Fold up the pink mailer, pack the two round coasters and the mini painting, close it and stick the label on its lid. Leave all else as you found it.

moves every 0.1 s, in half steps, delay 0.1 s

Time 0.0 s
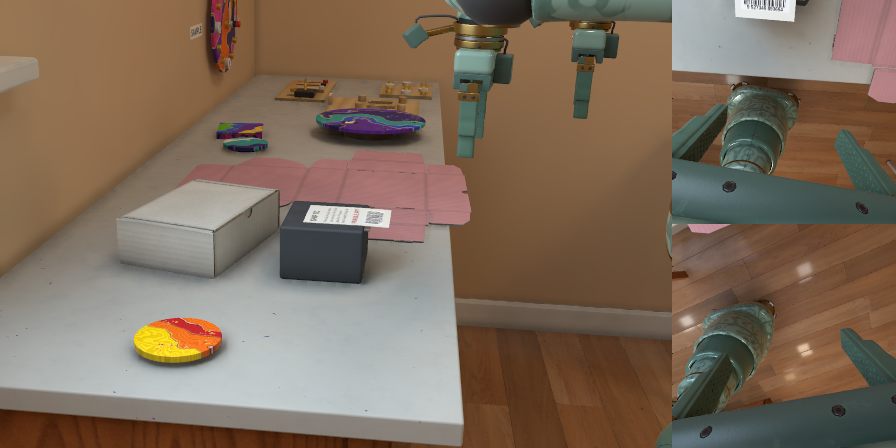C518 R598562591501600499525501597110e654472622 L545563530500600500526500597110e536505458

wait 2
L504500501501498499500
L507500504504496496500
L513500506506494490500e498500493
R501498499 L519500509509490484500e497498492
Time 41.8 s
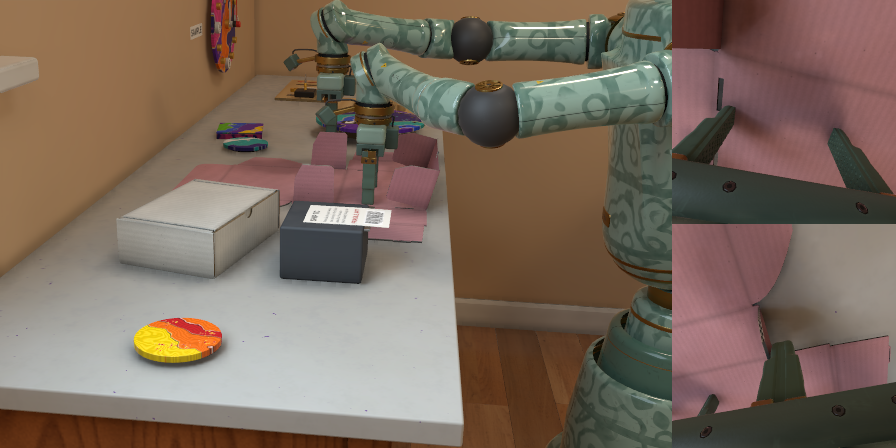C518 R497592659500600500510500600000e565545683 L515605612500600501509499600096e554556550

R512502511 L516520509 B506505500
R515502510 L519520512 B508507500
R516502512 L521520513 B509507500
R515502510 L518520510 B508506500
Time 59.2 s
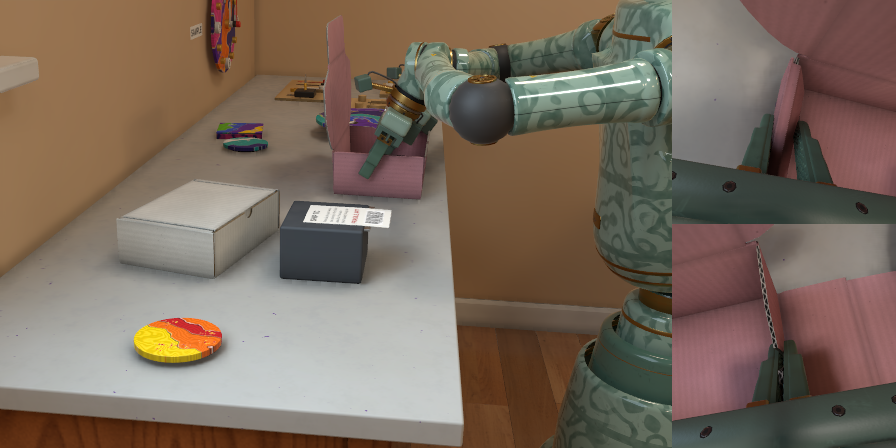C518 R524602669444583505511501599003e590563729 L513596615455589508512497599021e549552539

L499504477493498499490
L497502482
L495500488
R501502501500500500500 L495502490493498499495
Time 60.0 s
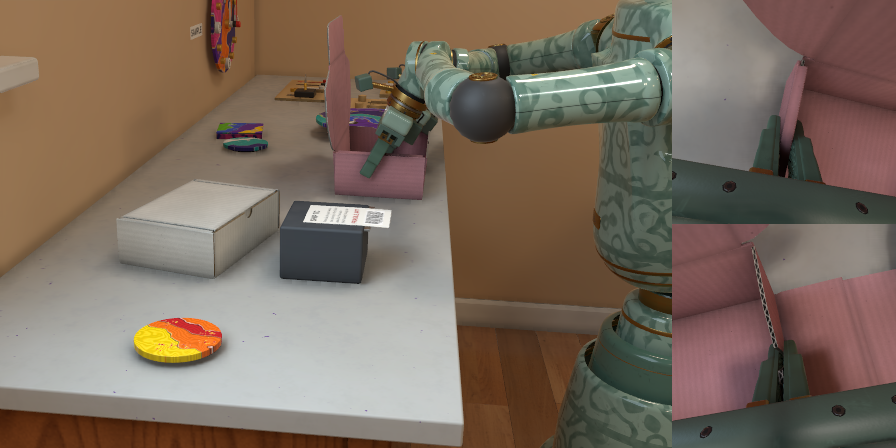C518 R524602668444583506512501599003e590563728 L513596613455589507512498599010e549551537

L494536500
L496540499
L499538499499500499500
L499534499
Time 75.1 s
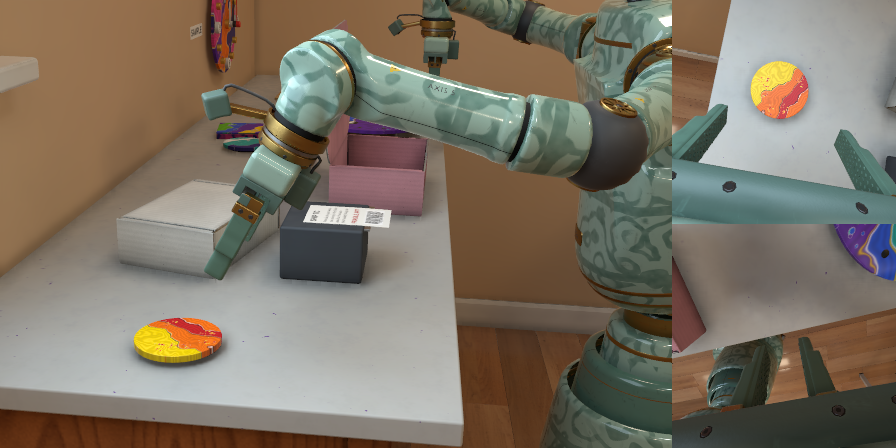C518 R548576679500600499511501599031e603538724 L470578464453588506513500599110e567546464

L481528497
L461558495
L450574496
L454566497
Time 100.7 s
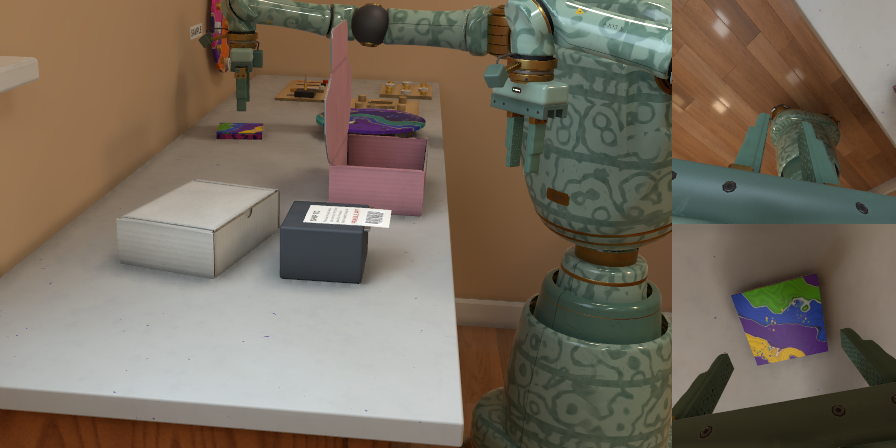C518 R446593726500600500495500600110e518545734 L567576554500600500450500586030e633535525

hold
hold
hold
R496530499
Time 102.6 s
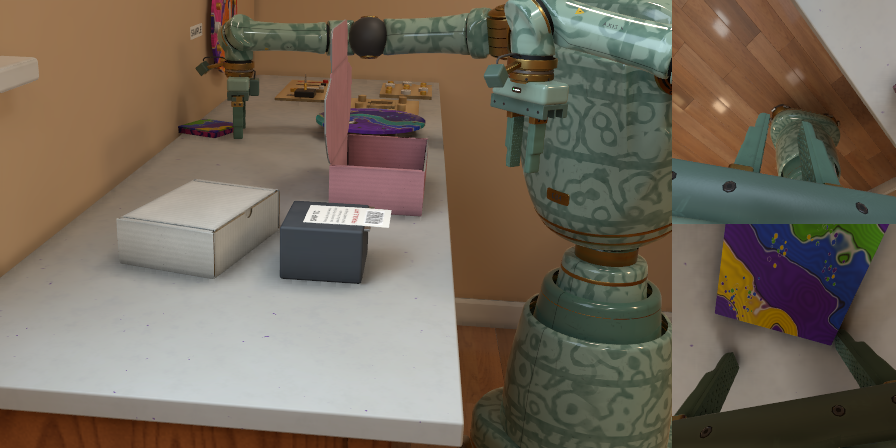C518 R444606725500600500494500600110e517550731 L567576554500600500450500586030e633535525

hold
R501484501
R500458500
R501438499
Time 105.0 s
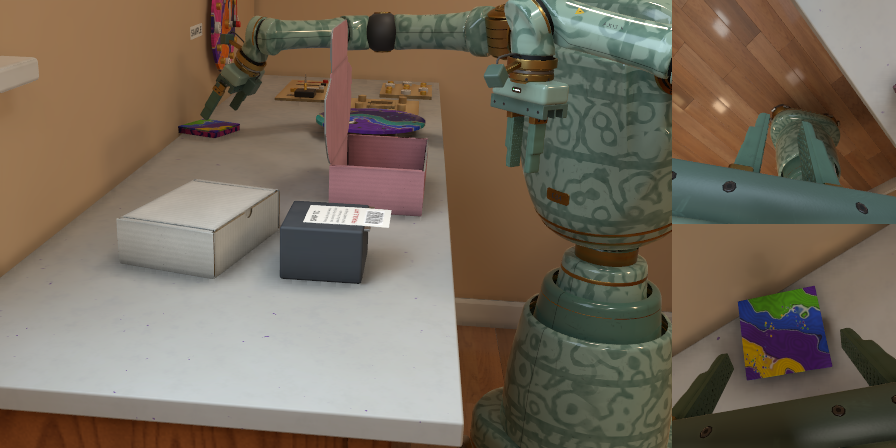C518 R432595728447580526544500590110e525549748 L567576554500600500450500586030e633535525

hold
R501500499500500500500
hold
R501498501
hold
R501496501
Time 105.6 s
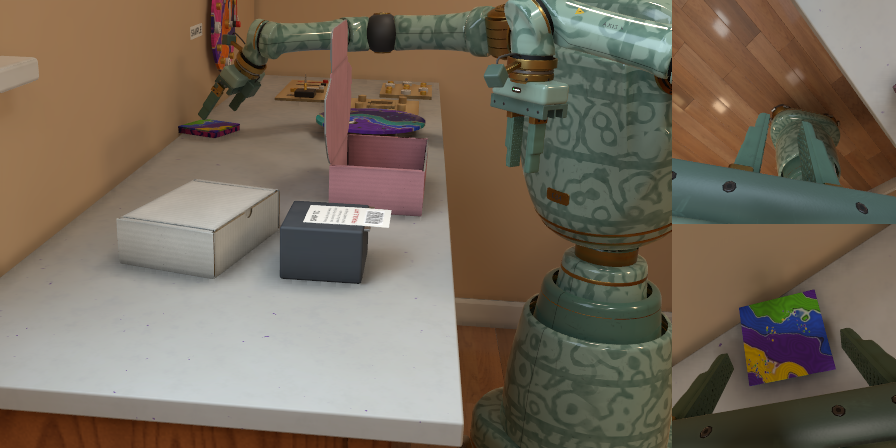C518 R431595728446580527545500589110e525549748 L567576554500600500450500586030e633535525

hold
R501498501
hold
hold
R485524508
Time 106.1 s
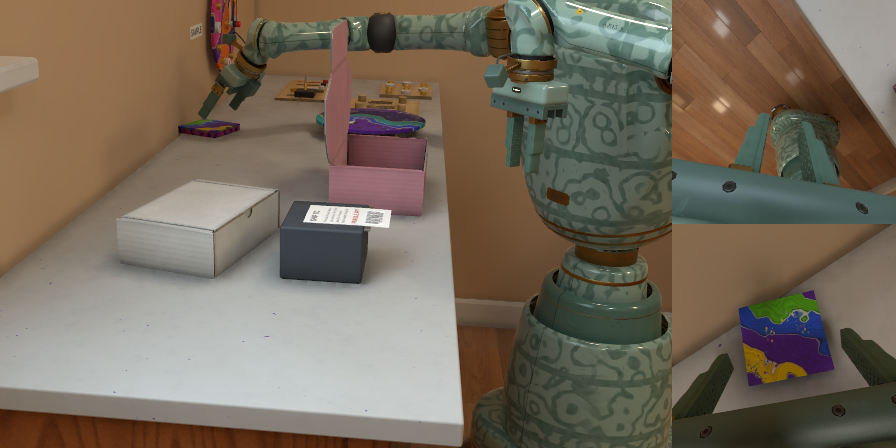C518 R432594728446580527545500589110e525549748 L567576554500600500450500586030e633535525

R470546513
R470548513
R477534511
R489516506
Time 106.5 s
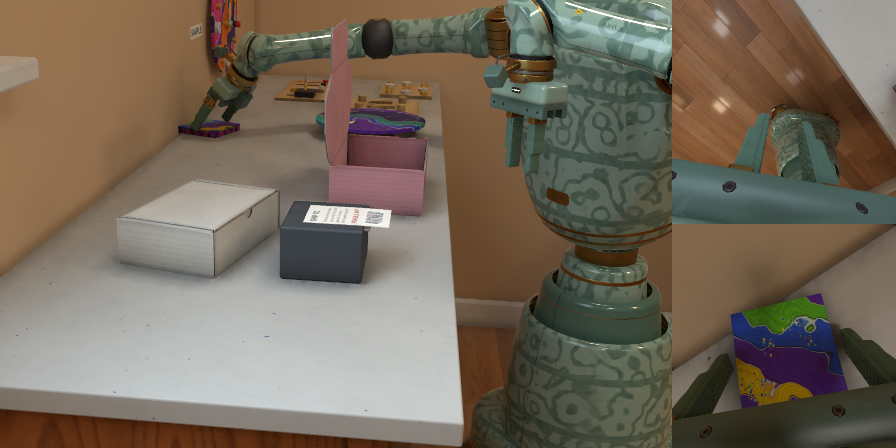C518 R426604730447580527545500589110e522552743 L567576554500600500450500586030e633535525

R497504503
hold
R500500500500500500486
hold
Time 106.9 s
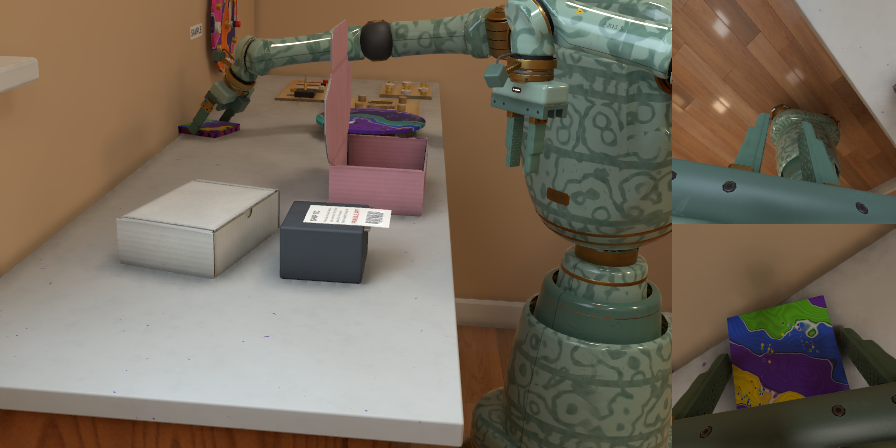C518 R425604731446580527545500589101e522553742 L567576554500600500450500586030e633535525

hold
hold
R501498501499500501494
hold
R501498501500500500500
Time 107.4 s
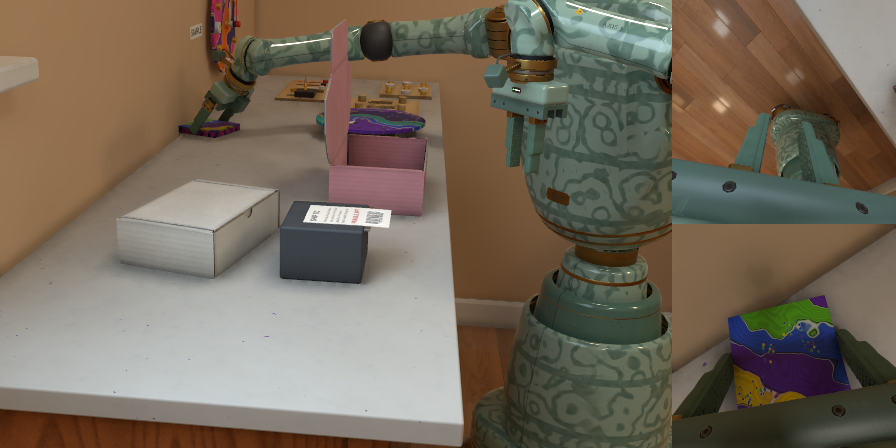C518 R425604731446580527545500589101e522553743 L568576554500600500450500586030e633535525

hold
hold
hold
R527498497
R551496494
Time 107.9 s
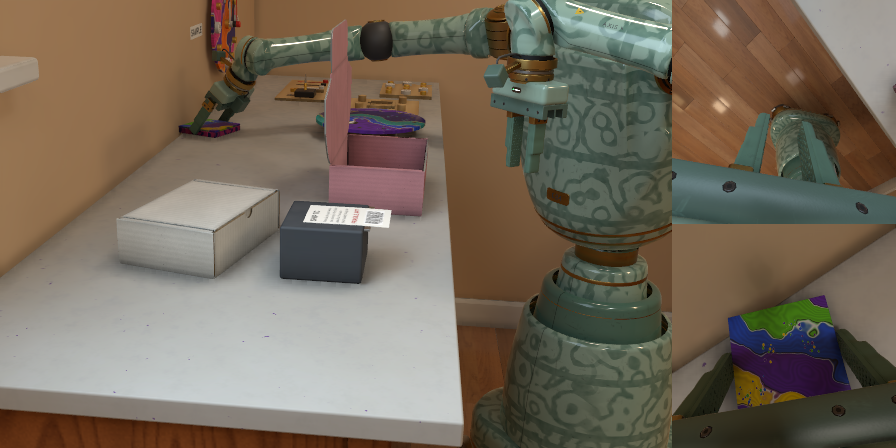C518 R427604730446580527545500589101e523553744 L567576554500600500450500586030e633535525

R562496496
R562494496
R559492496
R554486497
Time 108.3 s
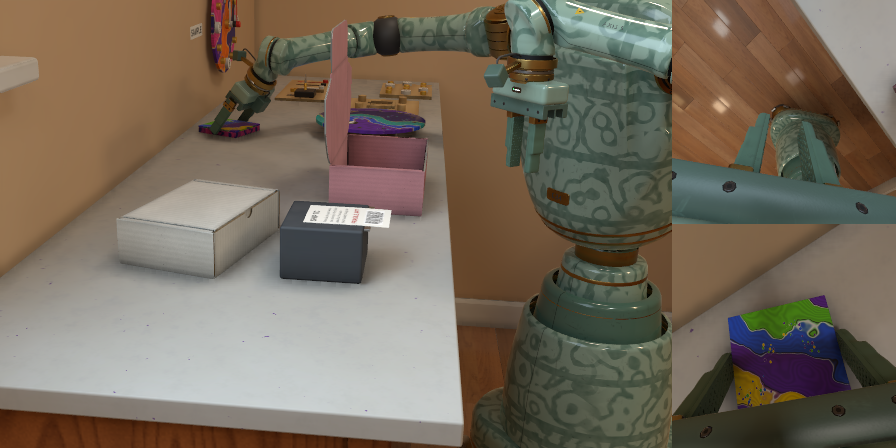C518 R440603729446580527545500589101e530550755 L567576554500600500450500586030e633535525

R545470494
R536454492
R529434485
R523420477500498500500
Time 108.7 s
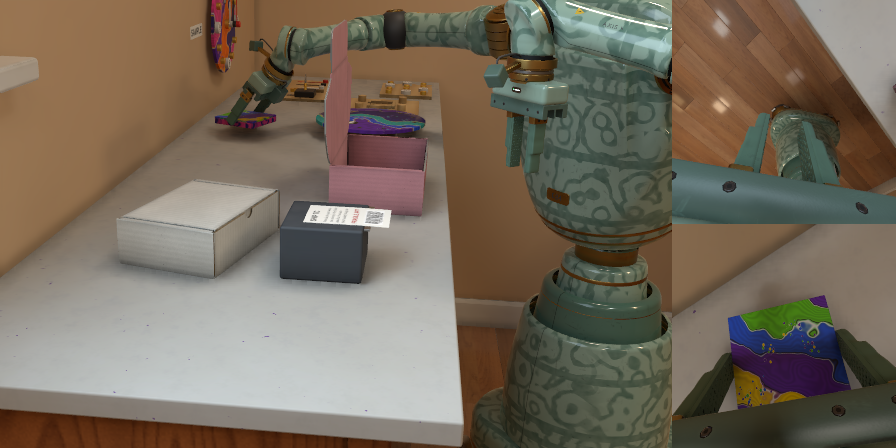C518 R448594727446580527545500589101e534547759 L567576554500600500450500586030e633535525

R522422463500492500500
R524434449500482500500
R528454432500464500500
R533472417500448500500e508484509
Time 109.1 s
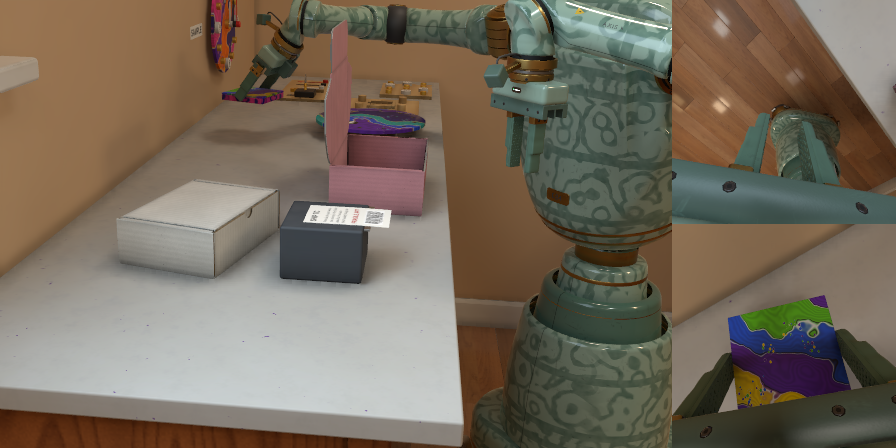C518 R454580714442580516526500597101e534545759 L567576554500600500450500586030e633535525

R535486409500440500500e506490505
R538494403499440499500
R541498403499440499500
R542498401500438500500
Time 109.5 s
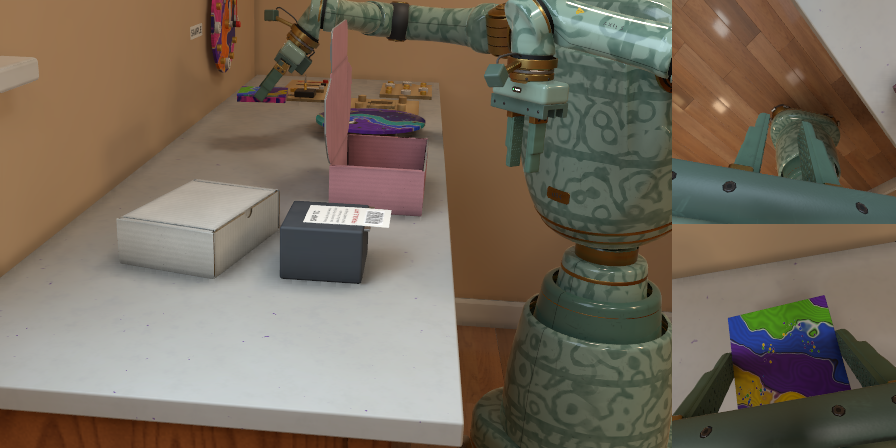C518 R461579696440580493488500599101e534544760 L568576554500600500450500586030e633535525

R542496401500438500500
R540496407499444499500
R526498443499464499500
R510498480
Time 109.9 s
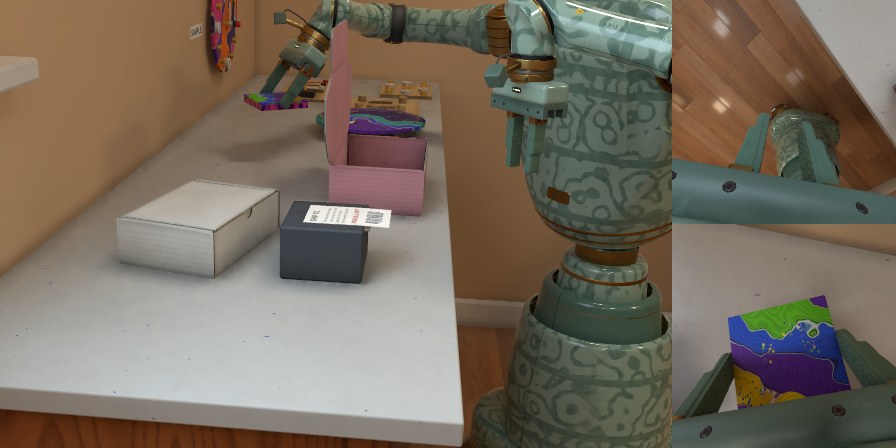C518 R468578678447580471452500588101e532545757 L567576554500600500450500586030e633535525

hold
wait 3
R501500501
R500500500
R500500500
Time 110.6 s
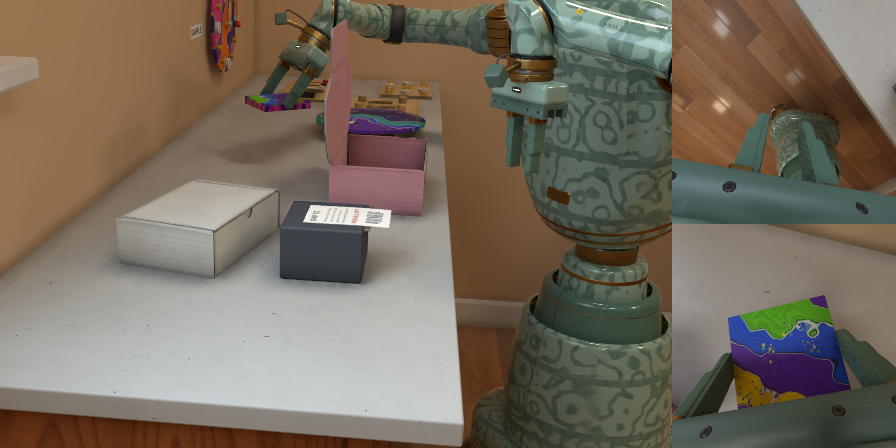C518 R468578678448580470451500587101e532545757 L568576554500600500450500586030e633535525

hold
hold
B500501499
B500505493
B500513482
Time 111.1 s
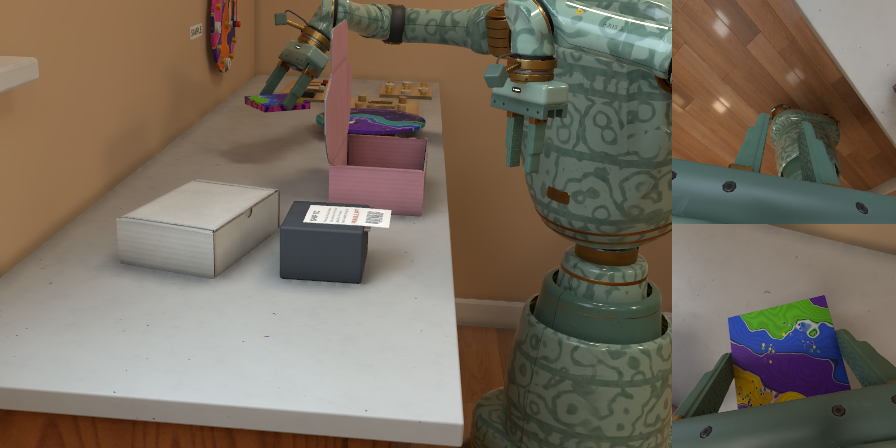C518 R469578678448580471451500587101e533545758 L567576554500600500450500587030e632535525

B500523469
B500533456
B500540445
B501547437
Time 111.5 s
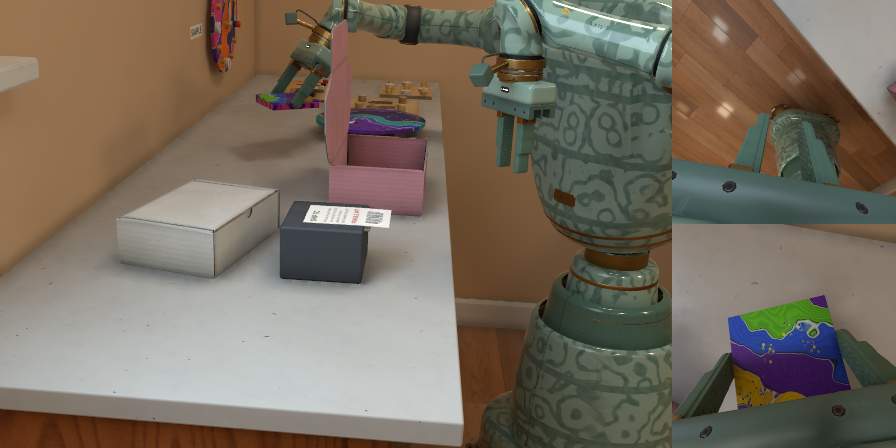C518 R476578687445580476461500592101e552545759 L561576553500600500459500591030e621535516

B502552430
B502555426
B502556424
B502555425
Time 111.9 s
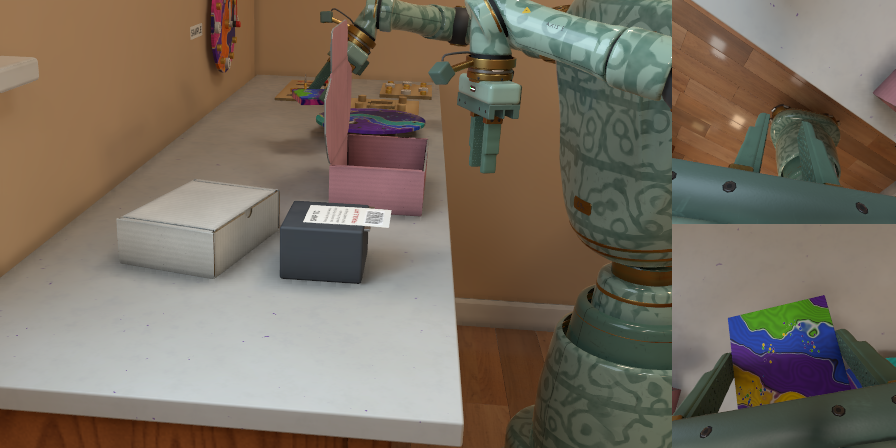C518 R497578703441580490484500599101e584545756 L548576552500600500482500598030e599535503

B502553427
B502549433
B501544440
B500537450
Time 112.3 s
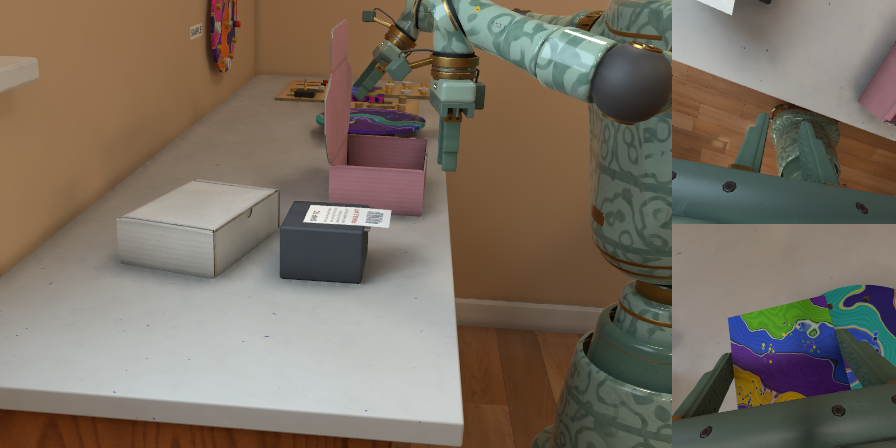C518 R515578711440580501502500600101e613545746 L537576554500600500501500600030e577535496

B500528461
B500519474
B500509488
hold
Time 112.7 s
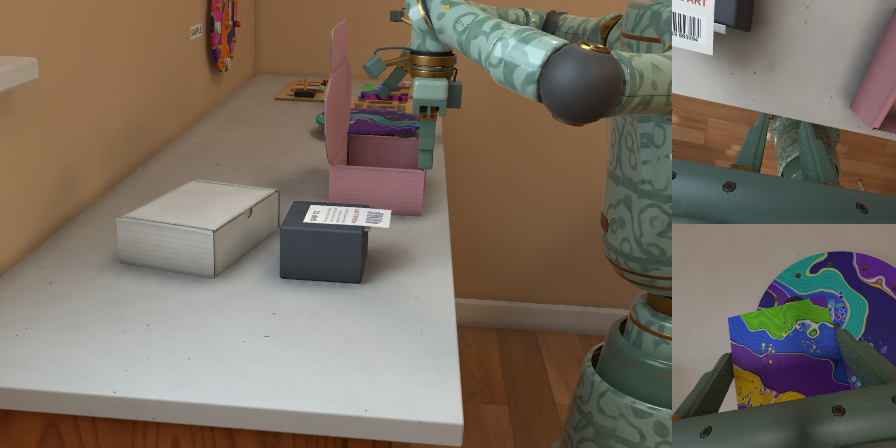C518 R526578715440580507513500599101e624545741 L532576556500600500511500599030e567535494

hold
hold
hold
R499498453
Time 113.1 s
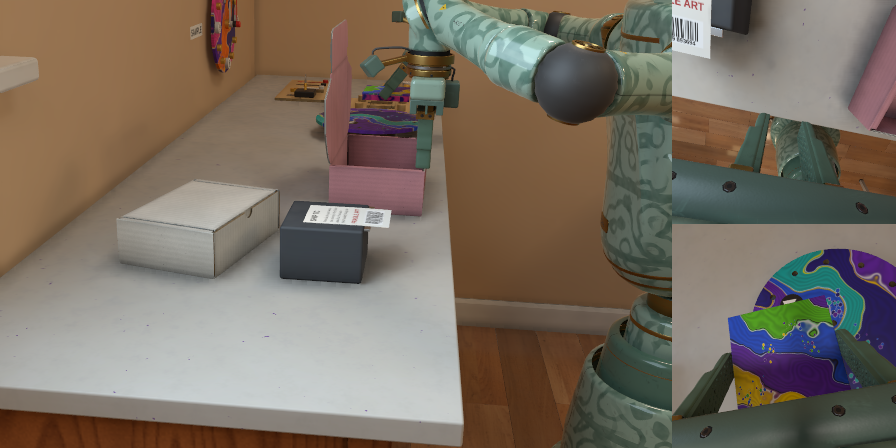C518 R525578715440580507513500599101e624545741 L532576557500600500511500599030e567535494

R496500411
R495500391
R495498391
R495498391
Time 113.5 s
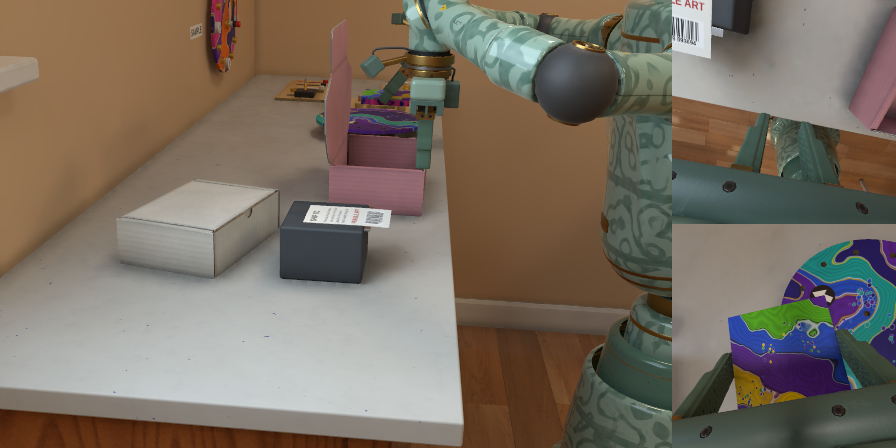C518 R524578697440580508513500599101e611547737 L532576556500600500511500599030e567535494

R493500393
R495500391
R496498393
R496498393e423488440
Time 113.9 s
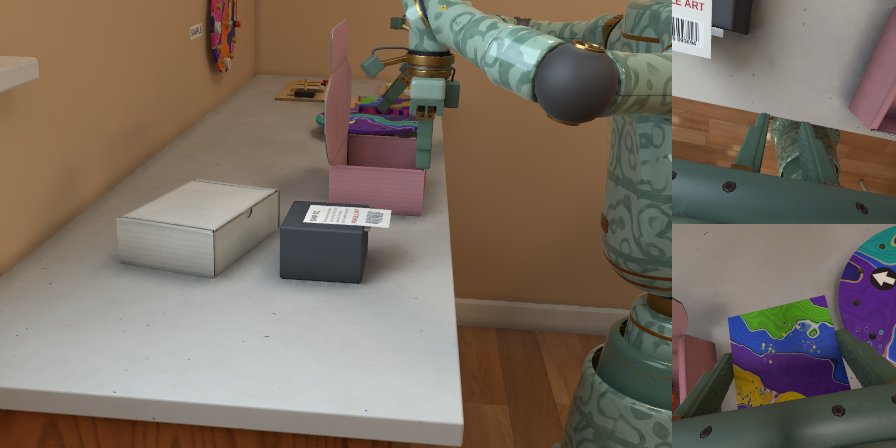C518 R523579674440580507513500599101e594548727 L532576556500600500511500599030e567535494

R495498394
R495500394
R496500393500498500500
R496500393
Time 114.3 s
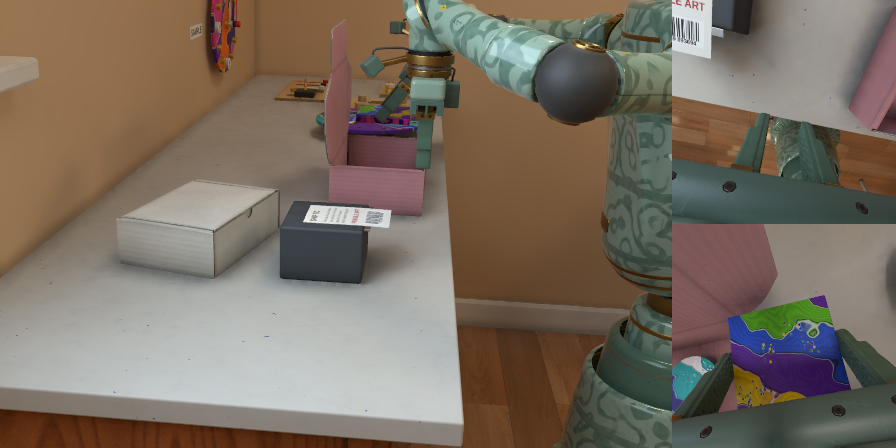C518 R521579651441580507513500599101e578545712 L532576556500600500511500599030e567535494

R496500395
R495502400
R493506406
R493512411
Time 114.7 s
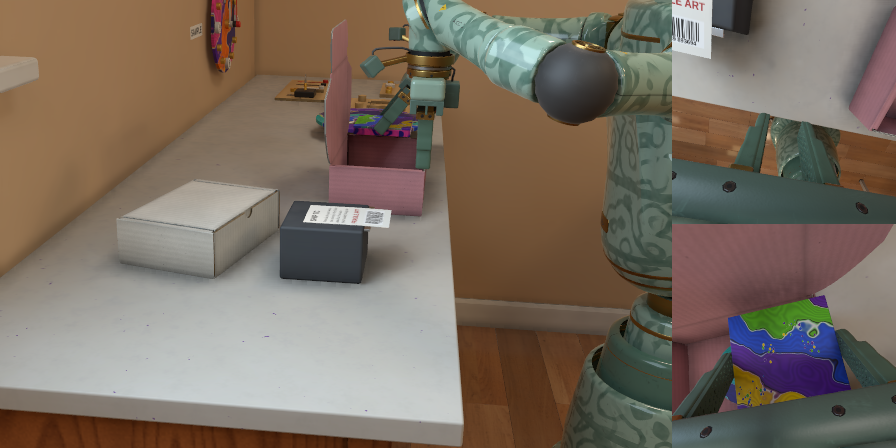C518 R520579629441580508512500599101e567542693 L532576556500600500511500599030e567535494

R494514422
R499510453
hold
hold
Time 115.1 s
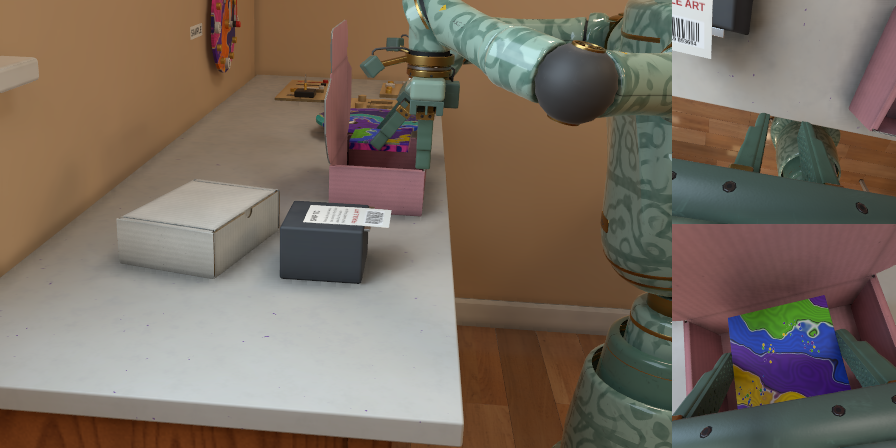C518 R519582615440580507512500599101e564543683 L532576556500600500511500599030e567535494

hold
R501522501501502501500
R504546501
R503556503
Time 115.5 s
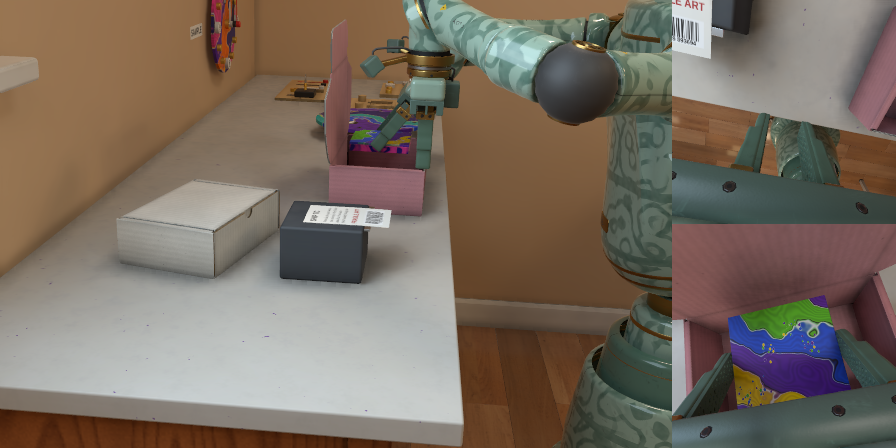C518 R519585616440580508513500599101e564546683 L532576556500600500511500599030e567535494

R501552501
R501538501
R501526501
R501516501
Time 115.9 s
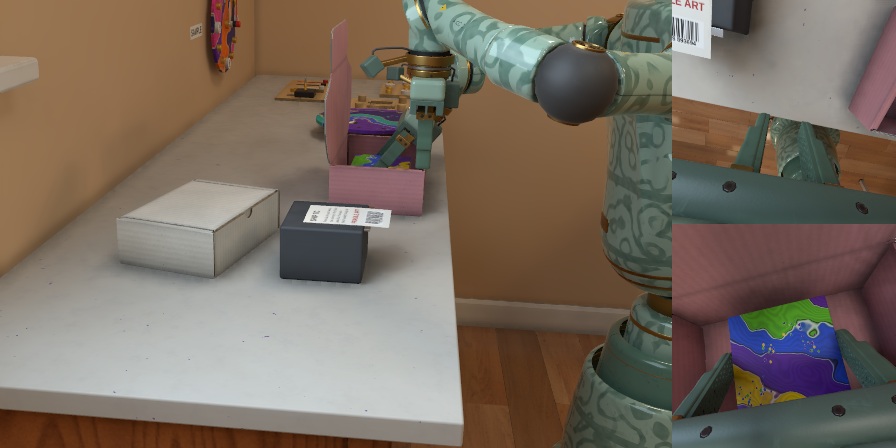C518 R519596616440580508513500599101e565552683 L532576556500600500511500599030e567535494

R500508500
hold
hold
R500502500500500500510 L479478506504528504503
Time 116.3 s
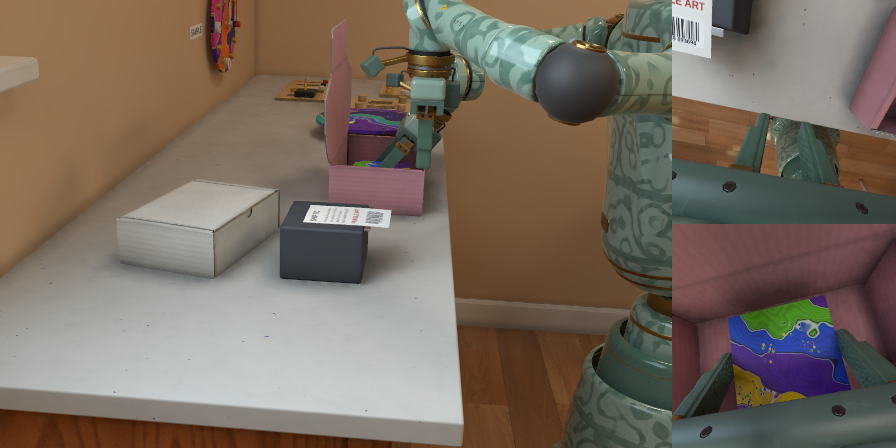C518 R519597616440580508513500599101e565553684 L532576556500600500511500599030e567535494

R501494501 L460456510512556508506
R505458507 L454448513513566509500
R507418514501498501488 L454448513513566509503
R509408529503486497500e507454538 L454448516513566509500
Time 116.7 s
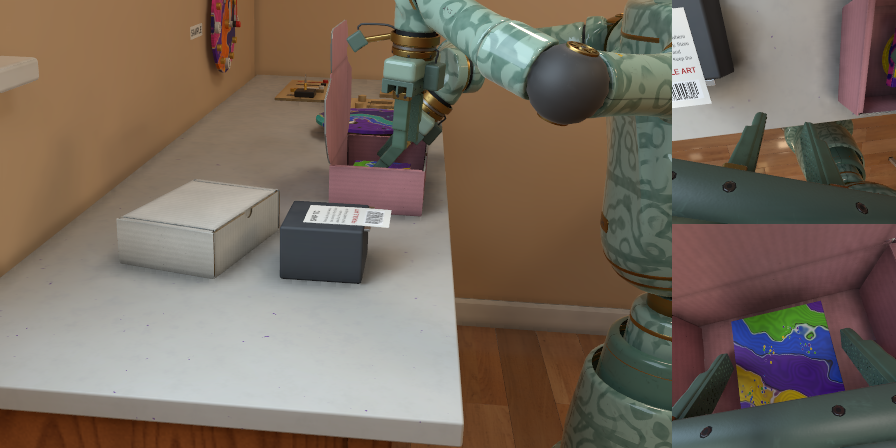C518 R520588618440580508512500599098e565547685 L522566559496599510553493584039e565536498

R508416545504470493484e518472564 L454450518513568509500
R508428566505456491500 L455452527513568509500
R511438579506448490483 L454454531513566512497e468508552
R511442587506446490500 L454456540513566512500e468498557
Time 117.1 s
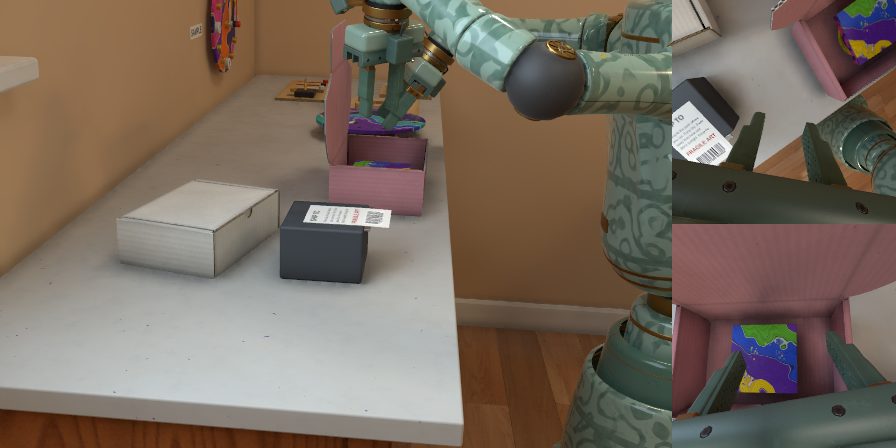C518 R522573630445583494483496598065e572543702 L512555564498597523588491547039e559537507

R511444590506444490483 L456460544513566509494e470484564
R510446589506444490500 L452464545513566509500e472474571
R507446583505444488491 L450468547512564511500e474468581
R497450570505442488500 L449476543508546509500
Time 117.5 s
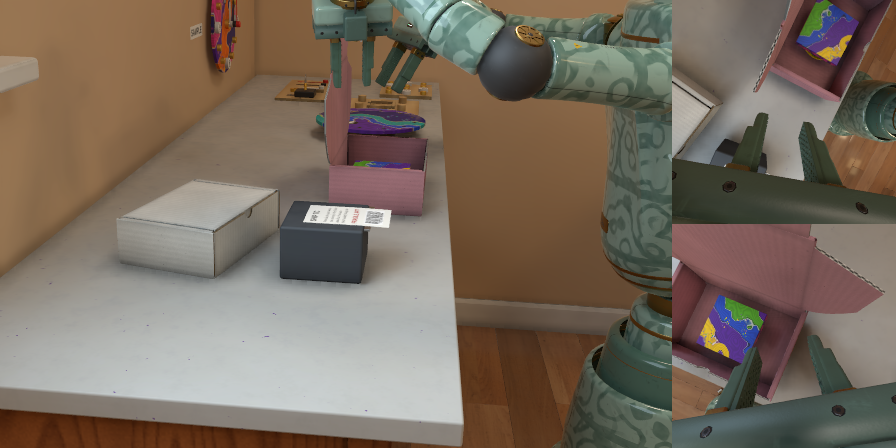C518 R524561649457587477444495583039e583543718 L502548574506595532600494499033e553531523

R486452555506440490497 L450484539505526507500
R475456537508436488500 L467494522
R467458522508432488497
R460464510509432490500
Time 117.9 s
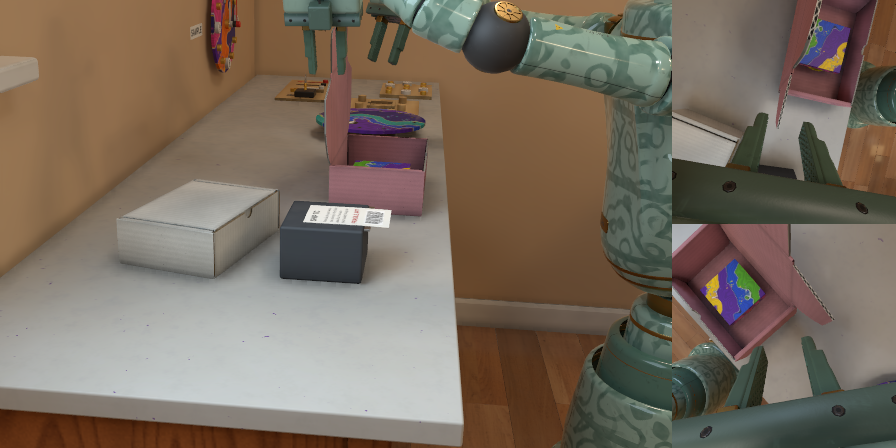C518 R517550658483592465409499542033e580538715 L495546579507594533599497487033e551527535

R454470504508436491500
R448478502507454493500 L500498500500500500500
R449486497505474497500
R467494495503488500500
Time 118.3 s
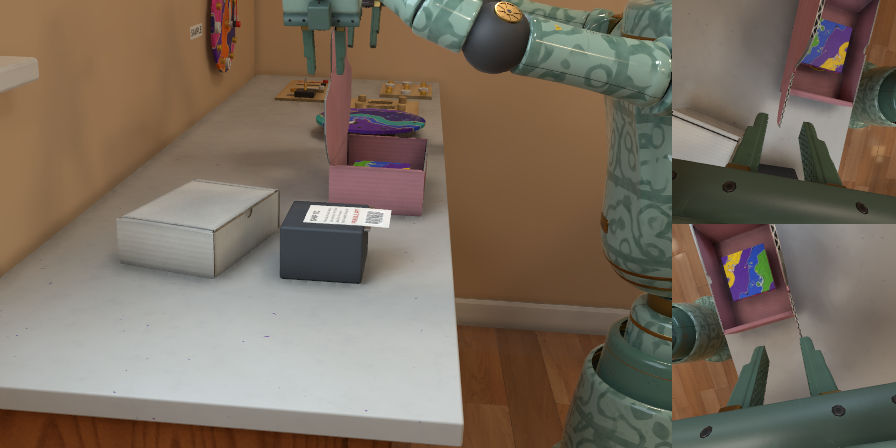C518 R507546659498594465401503513033e570528698 L495546579507594533599497487033e551527535

R489498498 L503498500
hold
R501500501501502501500
R500506497 L501504501
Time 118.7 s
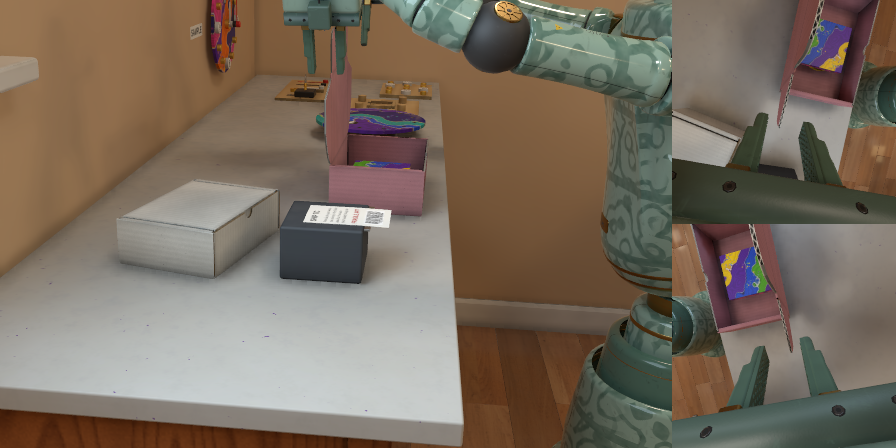C518 R506546659498594466401503513033e569528695 L495546580507594533599497488033e551527535

R495532488 L504530511500498500500
R493562478 L506558524
R494572476 L506566527500498500500
R497558479 L506556521
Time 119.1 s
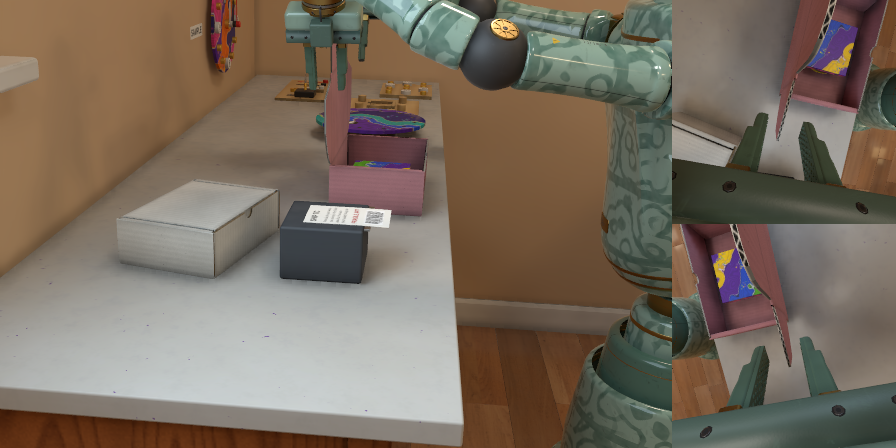C518 R505557655498594466401503513033e568535696 L496556583506594533599497489033e550536533

R502532489501500501500 L505530512
hold
L503498500
R500498500500500500467 L503500500501500501467
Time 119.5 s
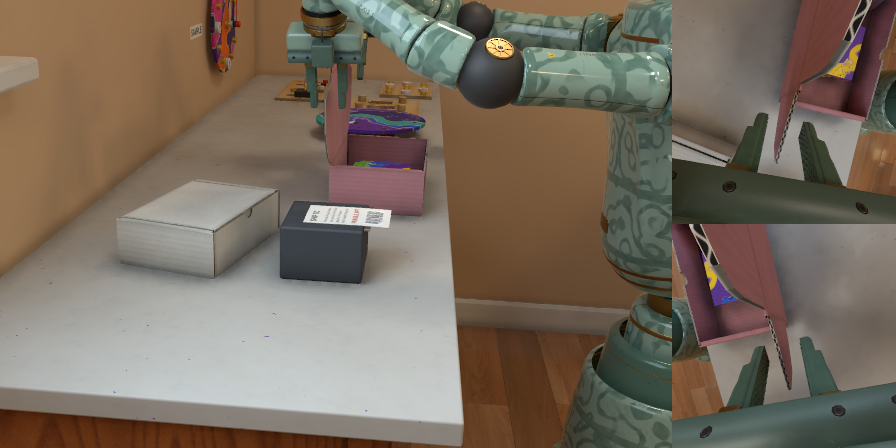C518 R505561653497594466401502513033e568538696 L496560585506594533599497489033e550539533

hold
hold
hold
hold
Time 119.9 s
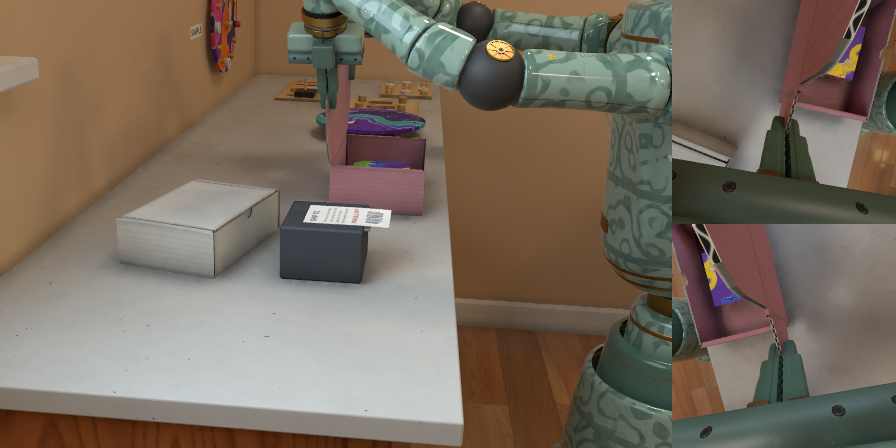C518 R505561653498594466401502513002e568538696 L496560585506594534599498489002e550539533

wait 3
L501498501
hold
hold
R507498501500516500500 L504496501499486499500
R511496499499530499500e511512523 L509496502499470499500
R513496498499536499500 L513496501497464500500
R512496495500536500500 L514498499500464500500
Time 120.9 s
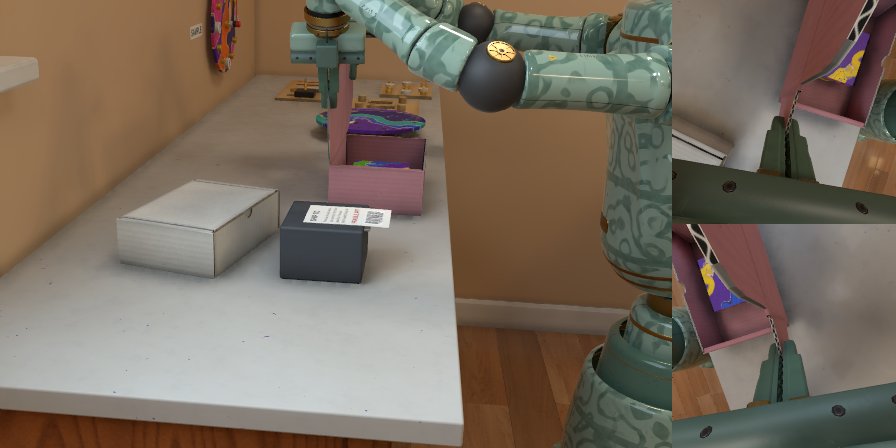C518 R506561653492594467405502530002e570540699 L497560585500594534600497507002e551540529

R512498495500536500500 L511500499499464499500
R510498495499536499500 L511498502499464499500
R510496495499536499500 L510498504497464500500e505502483
R511496494500536500500 L510496504497464500500e503500487
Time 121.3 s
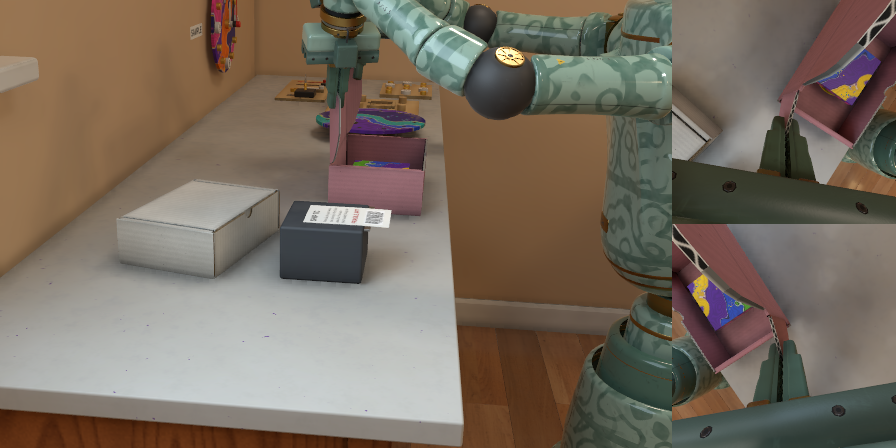C518 R508561652485594471414502551002e572540704 L499560585493594533595497530002e552541523

R509496492500536500500 L510498504497464500500e504498490
R509496492500536500500 L510498504497464500500
R509496492501536499500 L512498505499466499500
R509498492501536499500 L509498505499466499500
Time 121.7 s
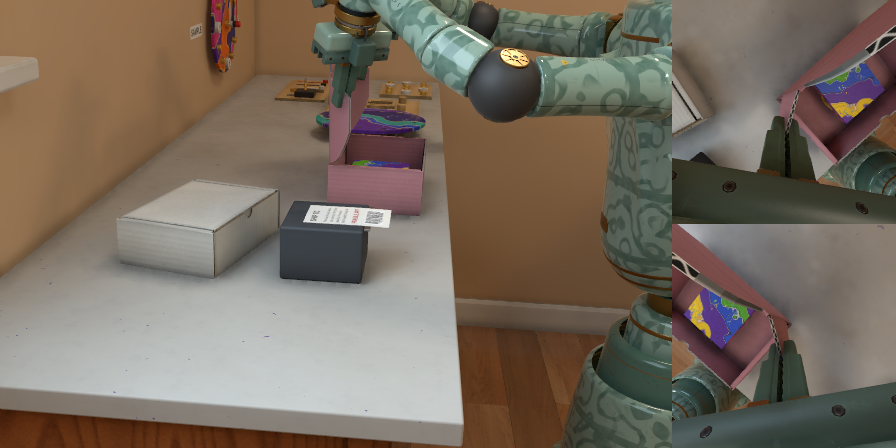C518 R510561651477595477434502575002e574538706 L502560586483594529582498557002e553540521

R507498493500536500500 L507498507497464500500
R507498493500536500500 L509498508497464500500
R507496493500536500500 L510498506497464500500
R505496491501536499500 L507498507497464500500
